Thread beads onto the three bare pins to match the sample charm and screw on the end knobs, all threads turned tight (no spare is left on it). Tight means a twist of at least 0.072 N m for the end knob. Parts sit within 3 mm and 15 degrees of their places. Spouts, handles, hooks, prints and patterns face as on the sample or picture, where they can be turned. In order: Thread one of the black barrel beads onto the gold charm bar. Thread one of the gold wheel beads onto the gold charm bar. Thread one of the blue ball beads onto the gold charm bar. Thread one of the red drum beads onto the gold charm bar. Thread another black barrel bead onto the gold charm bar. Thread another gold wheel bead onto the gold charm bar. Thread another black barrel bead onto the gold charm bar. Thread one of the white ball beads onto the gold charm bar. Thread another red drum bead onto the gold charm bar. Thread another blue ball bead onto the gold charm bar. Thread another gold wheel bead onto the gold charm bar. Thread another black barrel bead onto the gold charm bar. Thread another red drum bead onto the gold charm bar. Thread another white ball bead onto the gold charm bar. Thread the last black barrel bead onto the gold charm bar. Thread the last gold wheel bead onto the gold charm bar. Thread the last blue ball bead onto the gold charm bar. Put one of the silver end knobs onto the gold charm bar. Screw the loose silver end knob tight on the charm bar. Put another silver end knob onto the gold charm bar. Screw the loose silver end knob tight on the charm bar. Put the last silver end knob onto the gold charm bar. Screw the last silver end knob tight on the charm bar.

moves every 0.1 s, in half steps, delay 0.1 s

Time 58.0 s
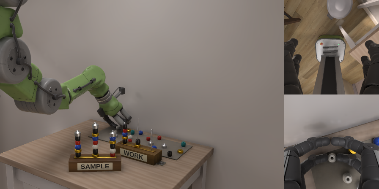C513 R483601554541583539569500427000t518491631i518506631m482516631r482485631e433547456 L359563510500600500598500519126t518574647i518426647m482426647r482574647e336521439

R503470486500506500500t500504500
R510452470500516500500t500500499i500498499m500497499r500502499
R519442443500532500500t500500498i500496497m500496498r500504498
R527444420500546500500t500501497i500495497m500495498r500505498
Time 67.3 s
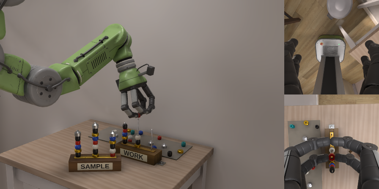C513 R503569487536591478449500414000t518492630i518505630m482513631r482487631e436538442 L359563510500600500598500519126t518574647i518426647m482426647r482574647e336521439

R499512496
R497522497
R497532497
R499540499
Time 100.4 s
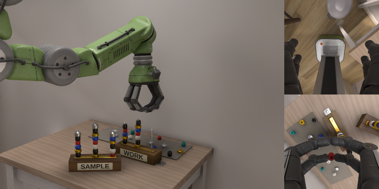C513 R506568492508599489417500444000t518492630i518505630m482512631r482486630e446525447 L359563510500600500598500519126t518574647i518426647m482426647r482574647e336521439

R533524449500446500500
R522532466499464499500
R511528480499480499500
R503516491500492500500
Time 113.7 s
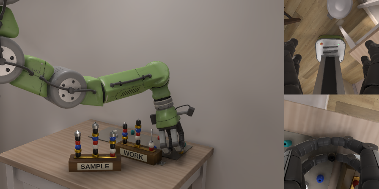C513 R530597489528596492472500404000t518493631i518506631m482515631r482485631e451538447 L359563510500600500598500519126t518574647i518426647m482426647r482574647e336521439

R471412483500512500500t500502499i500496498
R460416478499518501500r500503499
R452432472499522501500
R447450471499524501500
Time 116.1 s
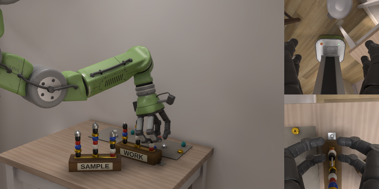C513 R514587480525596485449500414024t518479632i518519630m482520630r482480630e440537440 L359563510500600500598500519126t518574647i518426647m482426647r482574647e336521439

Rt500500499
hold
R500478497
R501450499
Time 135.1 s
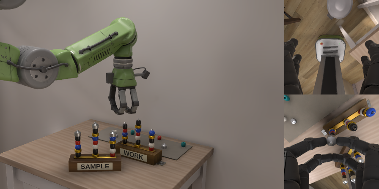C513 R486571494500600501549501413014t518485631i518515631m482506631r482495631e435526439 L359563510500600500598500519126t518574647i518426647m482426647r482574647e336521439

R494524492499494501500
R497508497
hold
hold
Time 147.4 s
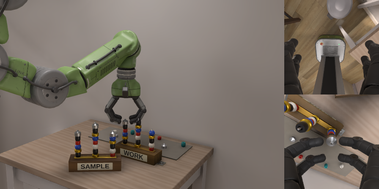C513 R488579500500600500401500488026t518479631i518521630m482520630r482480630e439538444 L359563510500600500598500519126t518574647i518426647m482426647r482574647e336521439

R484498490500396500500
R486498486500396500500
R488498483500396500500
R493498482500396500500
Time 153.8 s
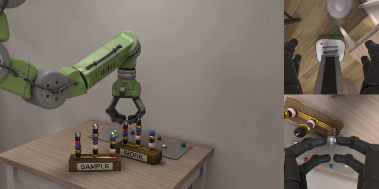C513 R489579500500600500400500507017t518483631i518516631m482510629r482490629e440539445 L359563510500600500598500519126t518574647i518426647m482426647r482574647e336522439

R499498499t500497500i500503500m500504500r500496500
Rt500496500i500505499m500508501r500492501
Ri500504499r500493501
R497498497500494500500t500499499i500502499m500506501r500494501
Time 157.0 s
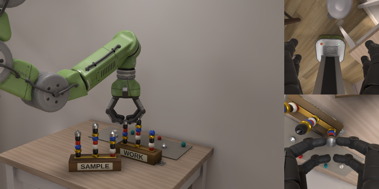C513 R489580500500600500400500499015t518484631i518515630m482510629r482490629e440541445 L359563510500600500598500519126t518574647i518426647m482426647r482574647e336522440

R500498497500510500500t500501500i500499500m500498499r500502499
R499498499500504500500t500499500i500501500m500499499r500501499
Rt500498500i500502500m500500499r500499499
Rt500497500i500503500m500503500
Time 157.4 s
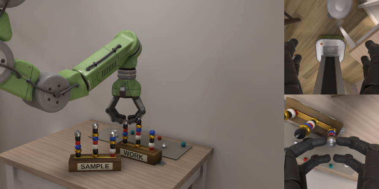C513 R489579500500600500400500508016t518483631i518516631m482510629r482490628e441542445 L359563510500600500598500519126t518574647i518426647m482426647r482574647e336522439

Rt500497500i500503500r500497500
Rt500496500i500505500m500508501r500492501
Rt500498500m500508502r500492502
R497498497500494500500i500502500
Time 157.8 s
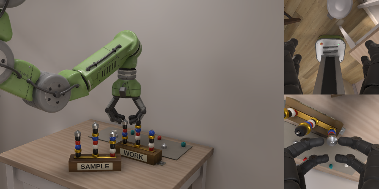C513 R489579500500600500400500508025t518479631i518520631m482515629r482485629e441542445 L359563510500600500598500519126t518574647i518426647m482426647r482574647e337522440

R497498497500486500500r500496501
R493500496500464500500i500499500
R487498496500428500500m500501500
R484498493501402499500
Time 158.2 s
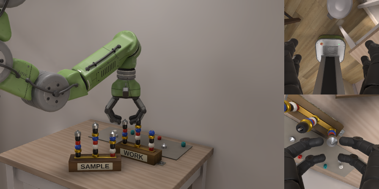C513 R488580500500600500401500486026t518479631i518521631m482520631r482480630e440541445 L359563510500600500598500519126t518574647i518426647m482426647r482574647e337522440

R483498489501394499500
R486498486500394500500
R488498486500392500500
R491498483500392500500
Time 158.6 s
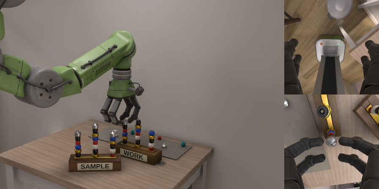C513 R485580498500600500442500419025t518479631i518520631m482520631r482480630e437538442 L359563510500600500598500519126t518574647i518426647m482426647r482574647e337522440

R493498482500394500500
R497498480500394500500t500506499i500495500m500495500r500505500
R501498482500394500500
R501498484500410500500t500505500i500495500m500495500
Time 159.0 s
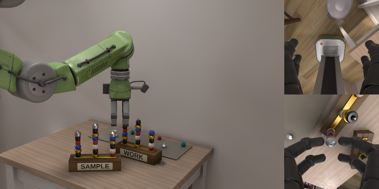C513 R484580494500600500519500402020t518482631i518518631m482518631r482481630e434534438 L359563510500600500598500519126t518574647i518426647m482426647r482574647e337522440

R501498490500442500500t500503500i500496500m500496500r500504500
R500498494500476500500t500500499i500496498m500497499r500503499
R499498499500504500500t500505496i500488493m500489494r500511494
R497498503500536500500t500510493i500481488m500483489r500517490
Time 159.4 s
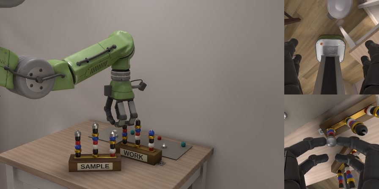C513 R485580493500600500553500415015t518484630i518515631m482513630r482486630e434531437 L359563510500600500598500519126t518574647i518426647m482426647r482574647e337522440

R494498509500574500500i500483490m500487491r500513492
R495496514501598499500t500511495i500484492m500492497r500508497
R496496516501606499500t500509496i500486493m500494498r500506498
R500496514500608500500t500507497i500488495m500496500r500504500
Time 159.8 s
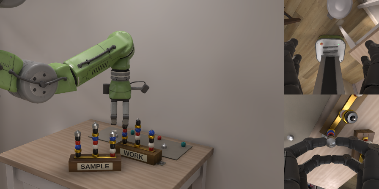C513 R484580496500600500497500400012t518486630i518514630m482506626r482493626e434534438 L359563510500600500598500519126t518574647i518426647m482426647r482574647e337522440

R506498514500608500500t500505497i500491496m500499500r500501500
R507498513500608500500t500504498i500493497m500501501r500499501
R510498510500608500500t500503499i500495498m500502501r500497501
R513498507499606499500t500502499m500503502r500497502e514510517
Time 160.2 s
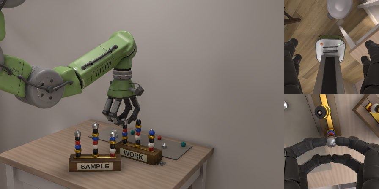C513 R486580499500600500424500435013t519485631i518514631m482507628r482493628e437538442 L359563510500600500598500519126t518574647i518426647m482426647r482574647e336522440

R513498504499606499500i500497499m500503502r500497502e513502513
R513498501501592499500t500501499m500503501r500497501e510500510
R508498497501558499500i500498499m500503501e507498504
R503498497500528500500i500498499m500501500r500499500e503496503
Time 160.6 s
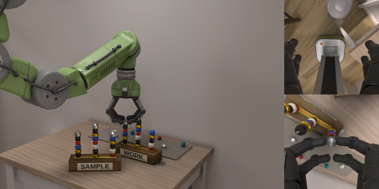C513 R489580500500600500400500501014t519484631i518514631m482510630r482489630e440539445 L359563510500600500598500519126t518574647i518426647m482426647r482574647e337522440

R500498497500512500500t500501500i500499500m500499500r500501500
Rt500499500i500501500r500501500
R499498499t500498500m500501500r500499500
Rt500497500i500502500m500502500r500498500
Rt500497500i500502500m500503500r500497500
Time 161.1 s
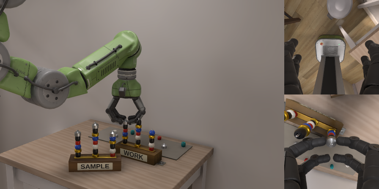C513 R489580500500600500400500510017t519483631i518516631m482510630r482489629e440539445 L359563510500600500598500519126t518574647i518426647m482426647r482574647e337522440

Rt500496500i500506499m500508500r500492500
Rt500498500m500508501r500493501
R499498499500498500500i500502500r500494501
R497498497500488500500
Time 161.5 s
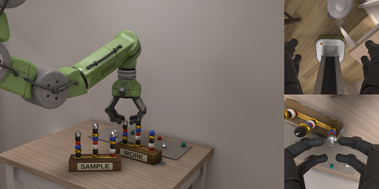C513 R489580500500600500400500509025t519479631i518520631m482517630r482483630e440539445 L359563510500600500598500519126t518574647i518426647m482426647r482574647e337522440

R494498497500470500500i500499500m500502500
R487498496500434500500
R484498493500404500500
R481498490501394501500
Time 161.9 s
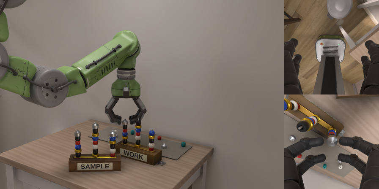C513 R488580500500600499402500482025t519479631i518520631m482520630r482480630e439538444 L359563510500600500598500519126t518574647i518426647m482426647r482574647e337522440

R484498487501392501500
R487498485500392500500
R491498483500392500500
R494498483500392500500
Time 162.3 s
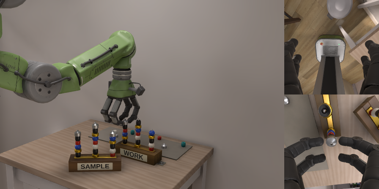C513 R485580498500600500446500416025t519479631i518520631m482520630r482480630e436534441 L359563510500600500598500519126t518574647i518426647m482426647r482574647e337522440

R496498482501392499500t500505500i500496500m500496500r500504500e490496487
R498498482501392501500t500506500i500495500m500495500r500505500e494506489
R503498483500404500500i500495500e496494493 Le500502500
R503500489500434500500t500503500i500495500m500495500r500504500
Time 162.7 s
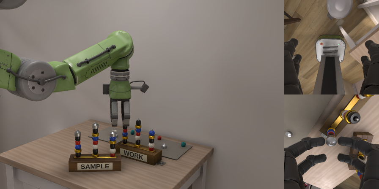C513 R484579494500600500525500403019t519483631i518518631m482518630r482483630e434533438 L359563510500600500598500519126t518574647i518426647m482426647r482574647e337522440

R501500493500468500500t500502498i500494497m500495498r500505498
R497498497500500500500t500507495i500487492m500488493r500512493
R496498501500528500500t500511492i500482488m500484489r500516489
R496496507500566500500t500509494i500484490m500489493r500511493 Le500494500
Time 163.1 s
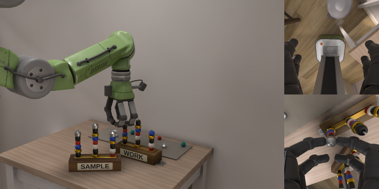C513 R485580493500600500552500414014t519485630i518515630m482511628r482489628e434531437 L359563510500600500598500519126t518574647i518426647m482426647r482574647e337522440

R496496513501596499500t500510495i500484492m500493497r500507497
R496496516501606499500t500508497i500486494m500495499r500505499
R500496514500608500500t500507497i500489495m500497500r500503500
R503496514500608500500t500505498i500491496m500499501r500501501
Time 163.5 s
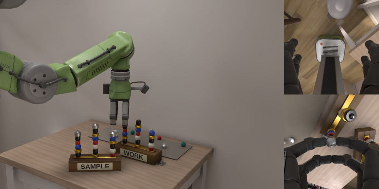C513 R484580496500600500491500400012t519486630i518514630m482507626r482494626e435535439 L359563510500600500598500519126t518574647i518426647m482426647r482574647e336521439

R507498513499608499500t500504498i500493497m500501501r500499501
R511498511500608500500t500503499i500495498m500503502r500497502
R513498507500608500500t500502499i500496498m500504502r500496502
R513498504500608500500i500497498
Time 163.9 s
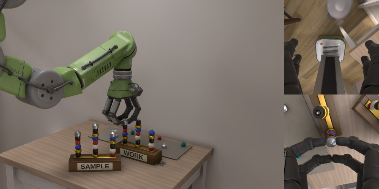C513 R486580499500600500421500439013t519485631i518514631m482508628r482493628e438539443 L359563510500600500598500519126t518574647i518426647m482426647r482574647e336522439

R513498501500596500500t500501499m500503501r500497501
R510498498500564500500i500497499
R504498499500534500500i500498499
R500498497500514500500t500501500i500499500m500499500r500501500
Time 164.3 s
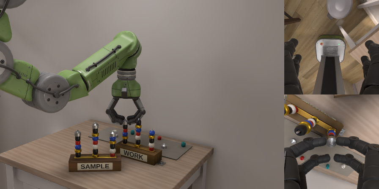C513 R489580500500600500400500503015t519484631i518515631m482511630r482489629e441542445 L359563510500600500598500519126t518574647i518426647m482426647r482574647e336522439

Rt500499500i500501500m500499500r500501500
Ri500501500m500501500r500499500
R499498499500500500500t500498500i500502500m500502500r500498500
Rt500497500i500503500m500503500r500497500
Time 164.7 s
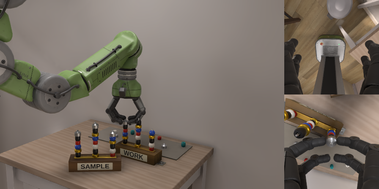C513 R489580500500600500400500510017t519483631i518516631m482511630r482489629e441542445 L359563510500600500598500519126t518574647i518426647m482426647r482574647e336522439

Rt500495499i500506499m500507500r500492500
Rt500497500i500504500m500507501r500493501
R499498499501498499500t500499500i500502500m500506501r500494501
R497498497501490499500
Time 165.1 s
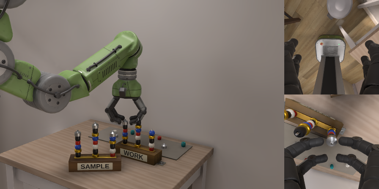C513 R489580500499600500400499510026t519479631i518521631m482517630r482483630e441542445 L359563510500600500598500519126t518574647i518426647m482426647r482574647e336522439

R494498497500472500500
R489498497500438500500
R483498495500406500500
R481498490500394500500r500499500
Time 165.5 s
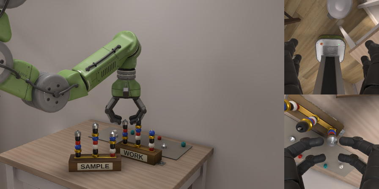C513 R488580500500600500401500484026t519479631i518521631m482520630r482480630e440541445 L359563510500600500598500519126t518574647i518426647m482426647r482574647e336522439

R484498487500392500500
R487498485500392500500
R488498483500392500500
R493498482500392500500
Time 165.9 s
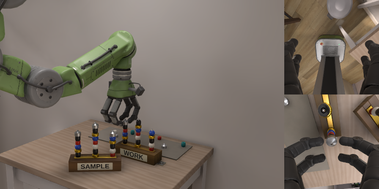C513 R485580498500600500444500417026t519479631i518521631m482520630r482480630e437537441 L359563510500600500598500519126t518574647i518426647m482426647r482574647e336522439

R497498480500392500500t500504499i500496499m500497500r500503500
R500498480500392500500t500505499i500494499m500495500r500505500
R501498484500400500500t500505500
R503498489500432500500i500495500m500495500r500505500e496480493 Le500502500
